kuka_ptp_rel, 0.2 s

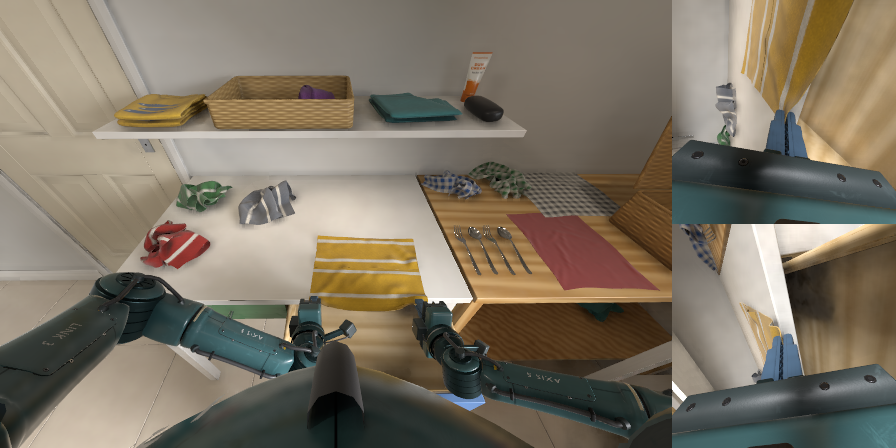R joints 23 54 -80 114 -33 -61 10, 421 -218 830, 87 0 -50, -50 -1 -87, 2. L joints 55 20 -118 104 -13 -89 28, 428 57 831, 87 1 -49, -49 -1 -87, 2. Torso joints 471. Base. Head 0 43. Camera 112 0 1404, 73 0 -68, 0 -100 0

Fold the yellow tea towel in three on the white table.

R: PTP_REL {A1 -0.06, A2 0.63, A3 -0.08, A4 1.37, A5 1.26, A6 -0.54, A7 -0.82}
R: GRIP(0.1)
L: PTP_REL {A1 0.05, A2 0.36, A3 0.36, A4 1.35, A5 0.94, A6 -0.41, A7 -0.54}
L: GRIP(0.4)
